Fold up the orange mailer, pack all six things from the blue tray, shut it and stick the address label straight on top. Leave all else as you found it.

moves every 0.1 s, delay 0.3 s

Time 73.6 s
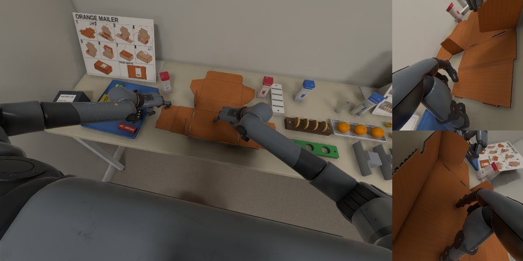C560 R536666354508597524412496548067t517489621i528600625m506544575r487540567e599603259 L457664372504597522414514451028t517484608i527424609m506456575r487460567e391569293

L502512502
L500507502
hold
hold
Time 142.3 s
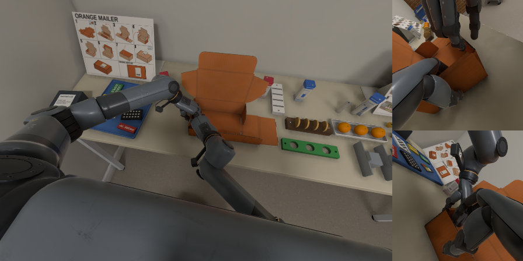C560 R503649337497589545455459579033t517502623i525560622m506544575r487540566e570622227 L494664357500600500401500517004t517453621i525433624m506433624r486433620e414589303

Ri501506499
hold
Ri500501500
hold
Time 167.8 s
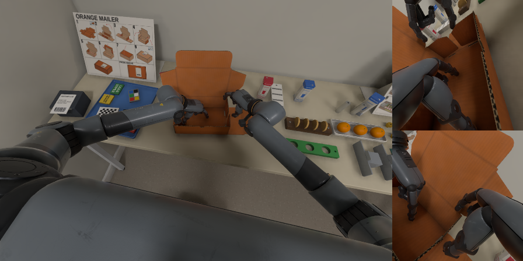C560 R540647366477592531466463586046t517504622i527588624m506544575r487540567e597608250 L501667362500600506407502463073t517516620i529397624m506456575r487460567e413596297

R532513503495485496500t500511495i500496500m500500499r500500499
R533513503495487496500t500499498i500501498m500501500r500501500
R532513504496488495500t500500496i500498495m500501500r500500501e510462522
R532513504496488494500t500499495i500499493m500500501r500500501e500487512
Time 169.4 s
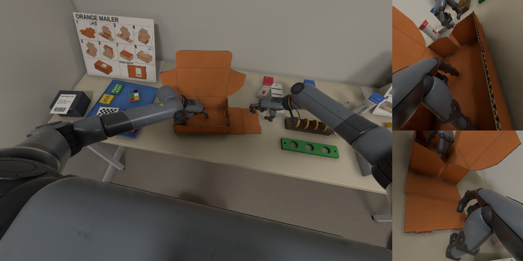C560 R578664365490599504419490558028t517515608i527577609m506544575r487540566e609582272 L501667362500600506407502462073t517516620i529397624m506456575r487460567e413596297

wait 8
Lt502492502
hold
hold
hold
R498511503
R497518503
R497518503
R499513503 L496517499499500501500
hold
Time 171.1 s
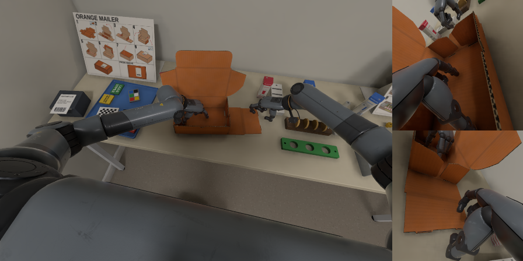C560 R578667365490599503419490558028t517515608i527577609m506544575r487540566e607584273 L501667362500600506407502463073t517516620i529397624m506456575r487460567e413596297

R500505502 Lt501492502
hold
hold
hold
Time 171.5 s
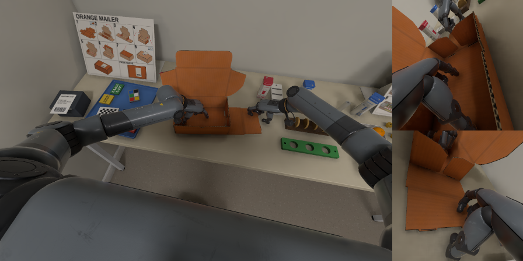C560 R577670365490599504419490558028t518516607i527577609m506544575r487540566e605585274 L501667363500600506407502463073t517516620i529397624m506456575r487460567e413596297

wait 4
Rt499500501
hold
hold
hold
R499505502
R496504502
R492504502
R490504502t500499500
R489503502
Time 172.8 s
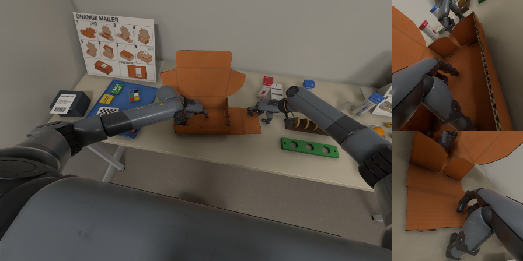C560 R577670365490599503419490558028t517516608i527577609m506544575r487540566e605585274 L501667363500600506407502463072t517516621i529397624m506456575r487460567e413596297

R493501502e501497501
R497499502
R499497502t501500500
R499496502t502501500
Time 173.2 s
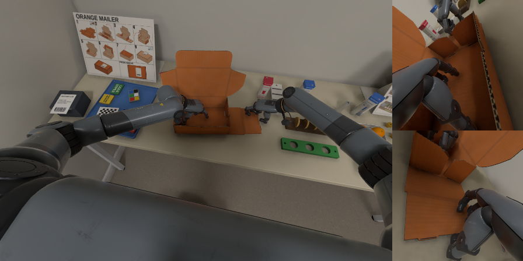C560 R573670365490599503419490558029t516515608i527577609m506544575r487540566e605585274 L501667362500600506407502463072t517516621i529397624m506456575r487460567e413596297

R503498502
R507501502
R507507502
R504510503
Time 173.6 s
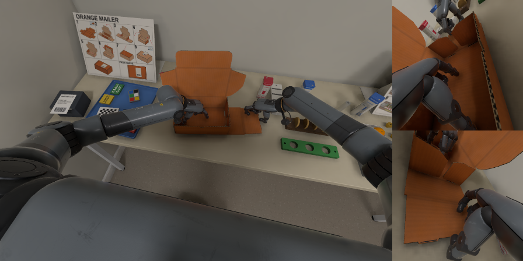C560 R573668365490599504419490558029t516515608i527577609m506544575r487540566e606584273 L501667362500600506407502463073t517516621i529397624m506456575r487460567e413596297

R499509503
R495504503t499500500
R493503502
R494502502
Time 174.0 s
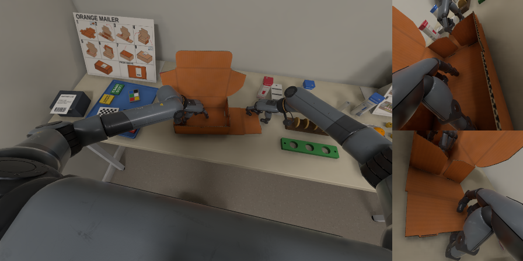C560 R575670365490599504419490558028t518516608i527577609m506544575r487540566e605585274 L501667362500600506407502463072t517516621i529397624m506456575r487460567e413596297

R496496502
R496490502
R497491503
Rt502501499
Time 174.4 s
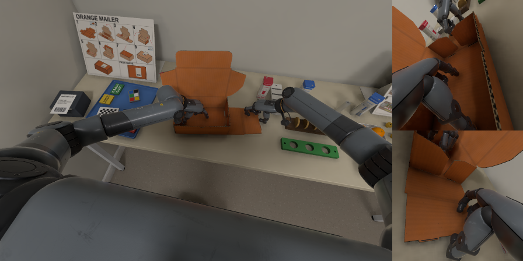C560 R573670365490599504419490558029t516515608i527577609m506544575r487540566e606584273 L501667362500600506407502463073t517516621i529397624m506456575r487460567e413596297

hold
hold
hold
Rt502502499
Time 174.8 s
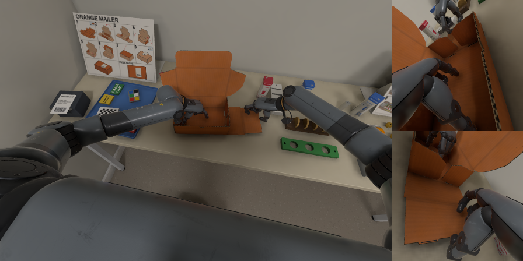C560 R573666365490599504419490558029t516515608i527577609m506544575r487540566e607583273 L501667362500600506407502463073t517516621i529397624m506456575r487460567e413596297

Lt501492502
Lt500492502
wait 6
Rt502501499
R496500502
R495492503
R492484503
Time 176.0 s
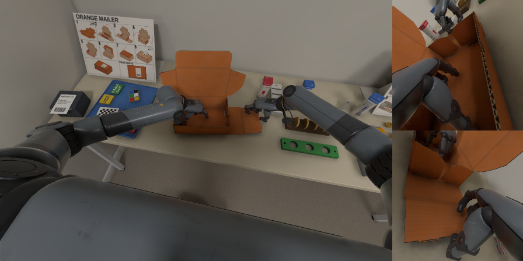C560 R573666365490599504419490558028t517516608i527577609m506544575r487540566e607583273 L501667362500600506407503463073t517516621i529397624m506456575r487460567e413596297

R488480503e509487499
R485481503t502501500e508487500
R483483503
R480486502500499500500
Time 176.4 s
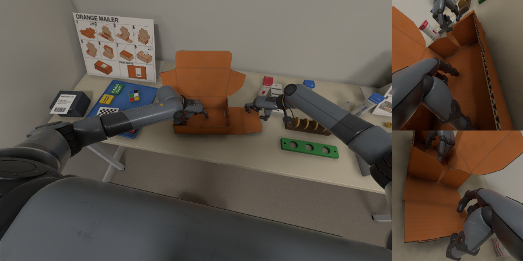C560 R572662365490599504419490558028t517516607i527577609m506544575r487540566e610580272 L501667362500600506407503462072t516516621i529397624m506456575r487460567e413596297

R478489501501495498500
R476493499502491496500
R476496497503487494500
R477500496504484493500t502500500
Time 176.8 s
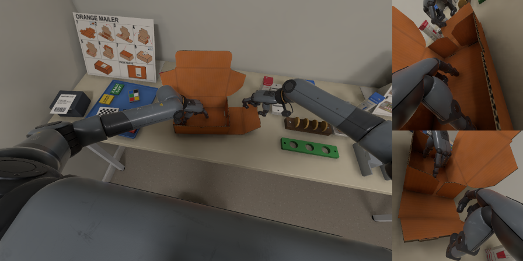C560 R566654365491599504418490557028t517516608i527577609m506544575r487540566e612576273 L501667362500600506407503462072t516516621i529397624m506456575r487460567e413596297

R483505498505483493500
R488508499505483494500
R492503500505483495500
R493495500505484496500e499494505 Lt501493502
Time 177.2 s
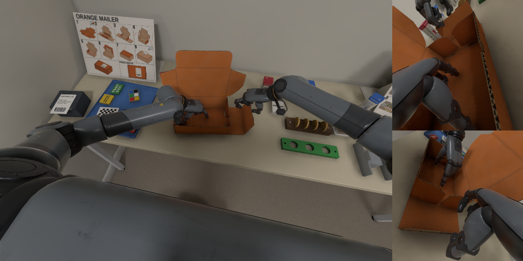C560 R557651363499600509408495539027t518516607i527577609m506544575r487540566e610575275 L501667362500600506407503462072t516515621i529397624m506456575r487460567e413596297

R496495501503490497500
Rt499500500
hold
hold
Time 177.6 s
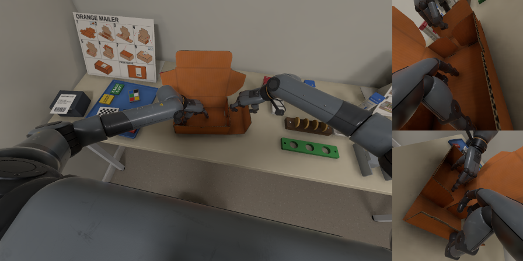C560 R554651362503598517401500516028t519516608i527577609m506544575r487540566e609574277 L501667362500600506407503463072t516516621i529397624m506456575r487460567e413596297

Rt499500500
Rt498500500
hold
Lt501493501
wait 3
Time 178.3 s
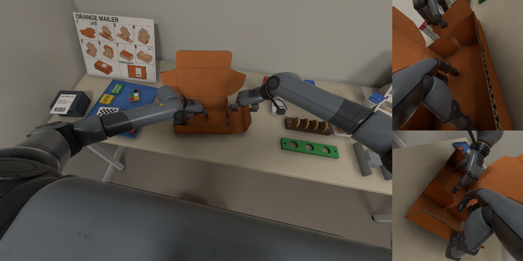C560 R554651362503598517401500515029t517515608i527577609m506544575r487540566e609574277 L501667362500600506407503463072t517515621i529397624m506456575r487460567e413596297

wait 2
R501501502i500499500
R503501502i500495501 Lt501492502
R504501503
R504501503i499495500
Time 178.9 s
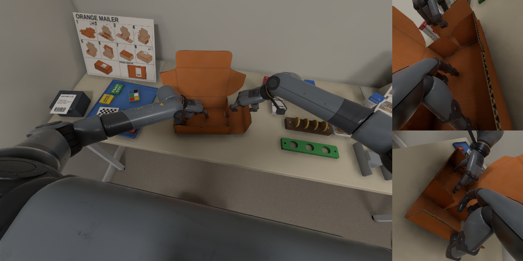C560 R554651362503598517401500515028t517515608i527577609m506544575r487540566e609574277 L501667362500600506407502463073t517516620i529397624m506456575r487460567e413596297

R504501502i499495500
R504501502i499495500
R504500502i499495500
R505500502i499494500
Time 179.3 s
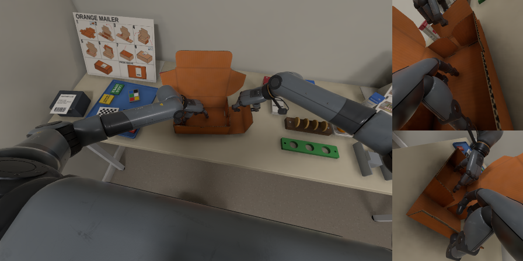C560 R556650362503598517401500515025t517515608i526570609m506544575r487540566e610574276 L501667362500600506407502463073t517516620i529397624m506456575r487460567e413596297

R505501502i499495500
R504502503i499494500
R504501503i499494500
R504501502i499494500
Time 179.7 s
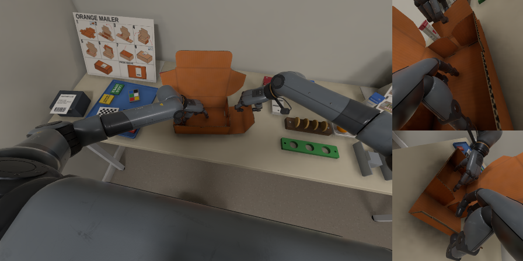C560 R558650362503598517401500515022t517515608i525563609m506544575r487540566e611574275 L501667362500600506407502463073t517516620i529397624m506456575r487460567e413596297

Ri499494500
Ri499494500
Ri500496499
Rt501504500i500498498m500500499
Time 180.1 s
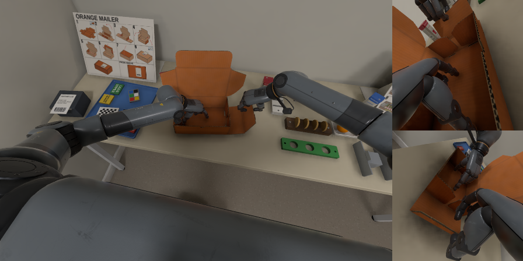C560 R559650362503598517401500515018t517515608i525556610m506544575r487540566e611573275 L501667362500600506407502463073t517516620i529397624m506456575r487460567e413596297

Rt501508499i500496496m500500497r500500497
Rt501511498i499494495
Rt501509498i500494496m500500497r500500497
Rt501509497i500492497m500500497r500500497
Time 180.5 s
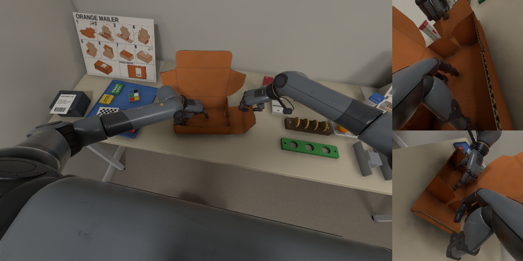C560 R559650362503598517401500515012t517519608i524551607m506544574r487540565e611573275 L501667362500600506407502463073t517516620i529397624m506456575r487460567e413596297

Rt500508498i499494499m500500497r500500497
Rt500507499i499494499m500500497r500500497
R500502503t500507497m500500497r500500497
Rt501508496i500493495m500500497
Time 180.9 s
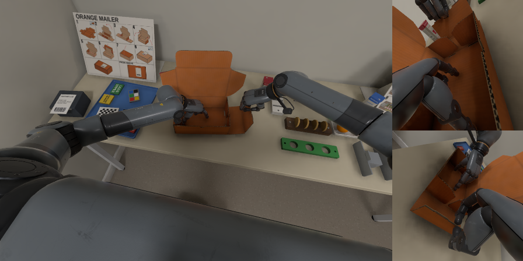C560 R559650362503598517401500515000t518529607i524545605m506544570r487540561e611573275 L501667362500600506407502463073t517516620i529397624m506456575r487460567e413596297

Ri500492494m500500497r500501498
Rt501508495m500500497
Rr500501499
Rm500501498r500501499
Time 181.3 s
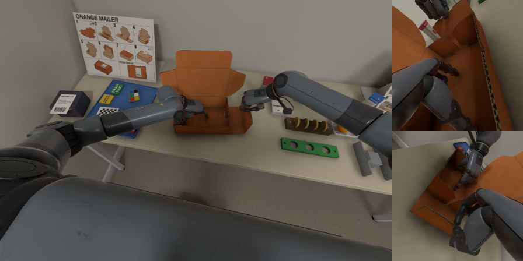C560 R559650362503598517401500515000t518530608i524545606m506544566r487541558e611573275 L501667362500600506407502463073t517516620i529397624m506456575r487460567e413596297

hold
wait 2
R493493503
R485485504
R480483504
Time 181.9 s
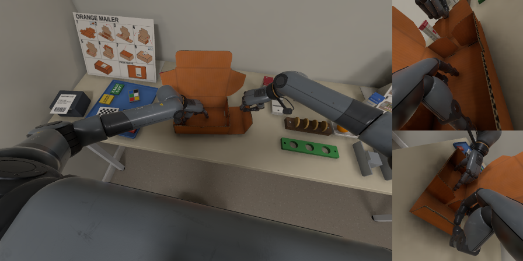C560 R559650362503598517401500515000t518530608i524545606m506545563r487542557e611573275 L501667362500600506407502463073t517516620i529397624m506456575r487460567e413596297

R478485504t501508496i499491493r500501500
R477487503
R475488503
R474491503
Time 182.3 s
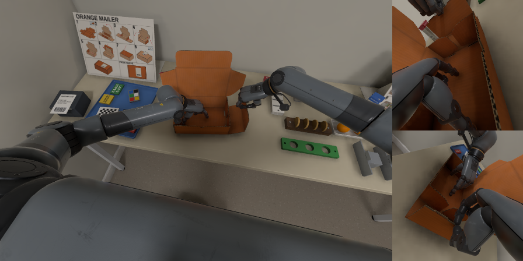C560 R552643362503598517401501515000t518531607i524545607m506545563r486542557e611571276 L501667362500600506407502463073t517516620i529397624m506456575r487460567e413596297

R474494504e492496511
R473496504
R474498503
R484501503
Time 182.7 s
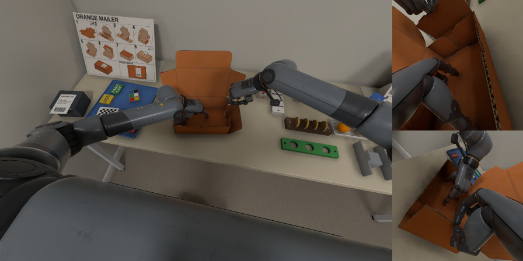C560 R541638362504598517401501515000t517531608i524546607m506545563r486543557e608570280 L501667362500600506407502463073t517516620i529397624m506456575r487460567e413596297

R494503503
Rt501507496i499489490
hold
hold
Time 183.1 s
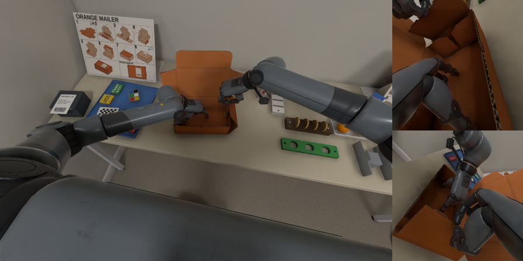C560 R534637362504598517401501515000t517530608i524546608m506545563r486543557e606570282 L501667362500600506407502463073t517516620i529397624m506456575r487460567e413596297

hold
hold
hold
hold
hold
hold
hold
hold
hold
hold
Rt502507497i499488489
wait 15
R507503503t501504499i499493494
R515504503t500501500i500499500
R518504503t500499500i500501500
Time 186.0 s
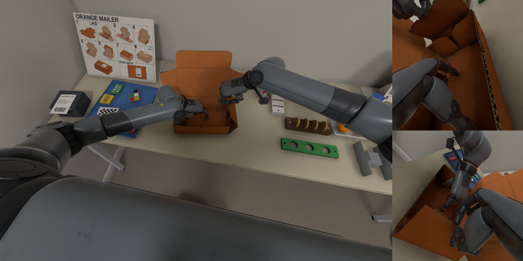C560 R534637362504598517401501515000t517530608i524546608m506545563r486543557e606570282 L501667362500600506407502463073t517516620i529397624m506456575r487460567e413596297

R518504503t500498500i500502501
R518503503t500497499i500503501
R518502503t500497500i500503501
R520496503t500493501i501511501m500499504r500499503
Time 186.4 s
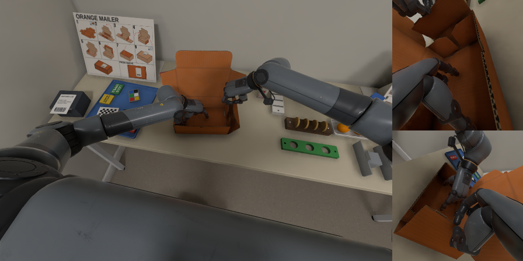C560 R540637362503598517401501515000t517529608i524546608m506545563r486543557e609570280 L501667362500600506407502463072t517516620i529397624m506456575r487460567e413596297

R523488503t500488500i501517500m500500506r500498506
R522484501499502501500t501487501i502521500m500500506r500498507
R521485500497506502500t500486509i502520501m500500506r500499506e511488491
R516491500495511503500t500487514i502520509m500499505r500499504
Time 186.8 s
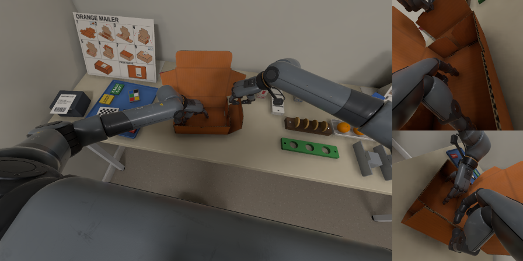C560 R548636362503598517401500515010t517523609i525555609m506544566r487542558e612568277 L501667362500600506407502463072t517516620i529397624m506456575r487460567e413596297

R511498500494515504500t499484512i501519516m500499504
R509503498493517505500t500483505i501516512
R509503498493517505500t500485500i501515505m500500501
R509503498493516504500i501511501
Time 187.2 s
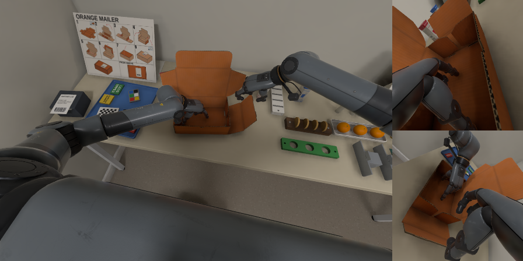C560 R556630361502599513404498527042t517505620i527582616m506544573r487540566e616565273 L501667362500600506407502463072t517516620i529397624m506456575r487460567e413596297

R509504498493516504500
R509503498494517505500i500505499
R509503498494517505500
R509503498493517505500e506495491 Lt500492502
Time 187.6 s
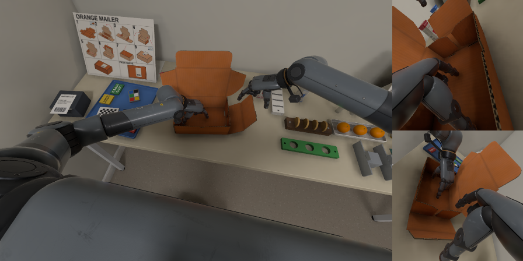C560 R560631359497600503414496550068t517488622i529602625m506544575r487540566e619564268 L501667362500600506407502463072t517516620i529397624m506456575r487460567e413596297

R508503499493516505500e505494493
R509503499494516505500
R509504497494517504500
R511504497494517505500
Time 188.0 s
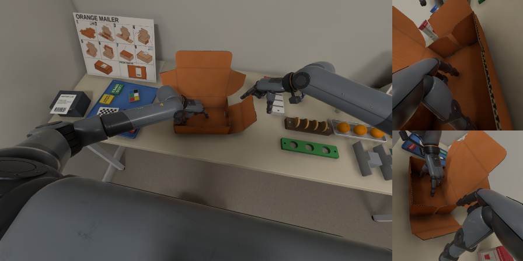C560 R563631356489599495430496571071t517487622i529605624m506544575r487540566e622562264 L501667362500600506407502463072t517516620i529397624m506456575r487460567e413596297

R512506496494516506500
R516509495495516506500
R518512494496516506500
R520515492496516507500
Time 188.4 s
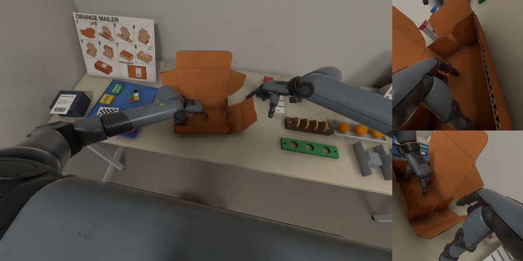C560 R567632354480598491449498586071t517487622i529605624m506544575r487540566e624561259 L501667362500600506407502462072t516515620i529397624m506456575r487460567e413596297

R519518492497515508500
R512524492499513508500
R504530493500510507500
R497535493500508506500
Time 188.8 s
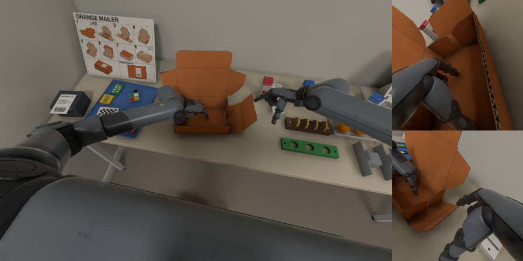C560 R575636350469594491471500596071t517487622i529605624m506544575r487540566e627561252 L501667362500600506407502462072t516515620i529397624m506456575r487460567e413596297

R493535494501506505500
R494524497 Lt501493502
hold
R500502503500500500500
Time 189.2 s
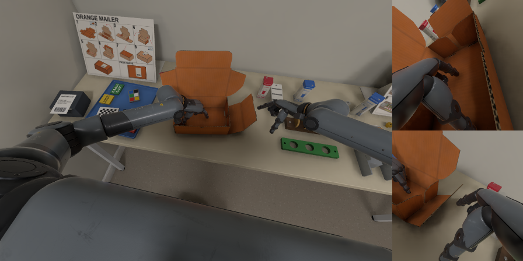C560 R575649346458591496486497599071t517487622i529605624m506544575r487540566e626568248 L501667362500600506407502462072t516515620i529397624m506456575r487460567e413596297

hold
Lt501492502
hold
hold
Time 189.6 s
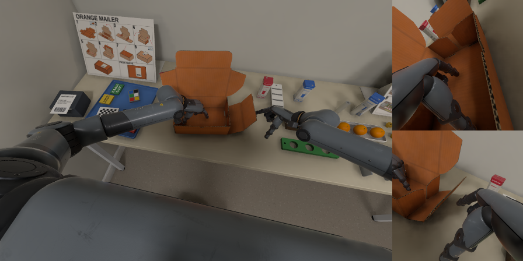C560 R574652345457590498487496599071t517487622i529605624m506544575r487540566e626570247 L501667362500600506407502463072t517515621i529397624m506456575r487460567e413596297

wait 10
R487502508501500500500
R474502513502500500500
R469501512504502499500
R470499509507503497500
R471497505510503494500
R473496503511503493500
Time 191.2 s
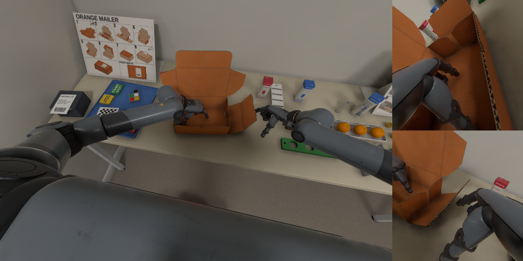C560 R567652348457590500487494599071t517487622i529605624m506544575r487540566e623577248 L501667362500600506407502463072t517515621i529397624m506456575r487460567e413596297

R474497504511498494500
R474498506510492494500
R474501506509492494500
R472502504508495494500
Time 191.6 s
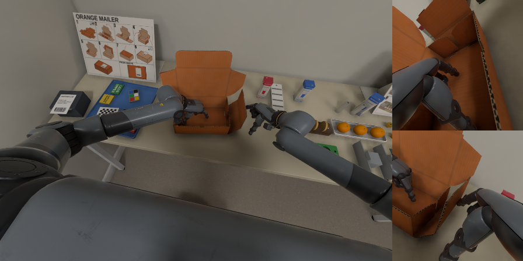C560 R556650349465592515490481598071t517487622i529606624m506544575r487540566e616593241 L501667362500600506407502463072t517515621i529397624m506456575r487460567e413596297

R471502503506498494500
R470501503504500494500
R470502503500502492500e480516509
R472504502497502490500i500499500
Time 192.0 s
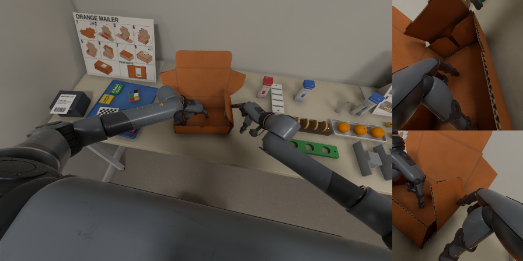C560 R545649351471593524479469593071t517487622i529606624m506544575r487540566e609601242 L501667362500600506407502463072t517515621i529397624m506456575r487460567e413596297

R482505502497501493500
hold
hold
Ri500498501
